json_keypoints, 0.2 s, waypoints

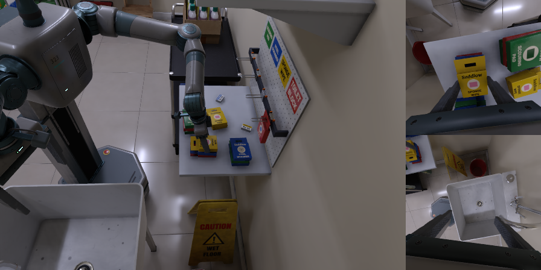R 387 -463 406, 0 0 -100, 0 -100 0, 128. L 682 43 63, 24 9 -97, -32 95 1, 78. Base. Camera 803 -638 974, -13 61 -78, 96 28 7
{"right": {"points": [387.1, -463.1, 525.6, 387.0, -388.9, 405.8, 386.9, -536.9, 405.5]}, "left": {"points": [652.9, 31.7, 178.4, 666.2, 88.9, 62.9, 697.9, -3.9, 62.2]}, "base": [0.0, 0.0, 0.000]}

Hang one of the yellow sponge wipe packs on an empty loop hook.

{"right": {"points": [387.1, -463.3, 525.6, 387.0, -389.0, 405.8, 386.9, -537.0, 405.4]}, "left": {"points": [653.9, 32.6, 183.2, 666.9, 88.4, 67.5, 700.1, -0.9, 67.4]}}
